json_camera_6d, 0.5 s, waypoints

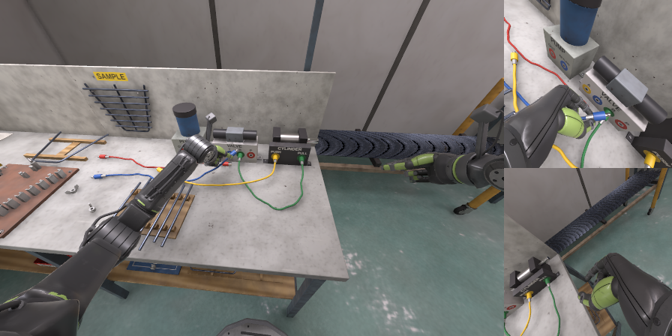R 381 -6 510, -66 12 75, 73 -16 67, 14, tips 15 26 125, 15 67 125, 6 43 74, -10 40 66, -21 39 59. L -92 -46 729, 65 18 73, 72 13 -68, 0, tips 14 -37 124, 16 -59 125, 6 -45 63, -11 -43 56, -22 -42 51. Base. Camera 552, 0 -73 -69
{"right": {"position": [0.381, -0.006, 0.510], "rotation": [-0.197, -0.980, -0.021, 0.728, -0.161, 0.666], "gripper": 0.014, "thumb": [0.015, 0.026, 0.125], "index": [0.015, 0.067, 0.125], "middle": [0.006, 0.043, 0.074], "ring": [-0.010, 0.040, 0.066], "little": [-0.021, 0.039, 0.059]}, "left": {"position": [-0.092, -0.046, 0.729], "rotation": [0.219, -0.975, 0.045, 0.723, 0.131, -0.678], "gripper": 0.000, "thumb": [0.014, -0.037, 0.124], "index": [0.016, -0.059, 0.125], "middle": [0.006, -0.045, 0.063], "ring": [-0.011, -0.043, 0.056], "little": [-0.022, -0.042, 0.051]}, "base": [0.000, 0.000, 0.000]}

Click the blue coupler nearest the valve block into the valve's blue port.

{"right": {"position": [0.380, -0.006, 0.510], "rotation": [-0.198, -0.980, -0.022, 0.728, -0.162, 0.666], "gripper": 0.014, "thumb": [0.015, 0.026, 0.124], "index": [0.015, 0.067, 0.125], "middle": [0.006, 0.043, 0.075], "ring": [-0.010, 0.040, 0.066], "little": [-0.022, 0.039, 0.059]}, "left": {"position": [-0.106, -0.033, 0.737], "rotation": [-0.077, -0.982, 0.171, 0.851, -0.154, -0.502], "gripper": 0.000, "thumb": [0.017, -0.041, 0.123], "index": [0.016, -0.054, 0.123], "middle": [0.006, -0.044, 0.065], "ring": [-0.011, -0.042, 0.058], "little": [-0.021, -0.041, 0.053]}, "base": [0.000, 0.000, 0.000]}
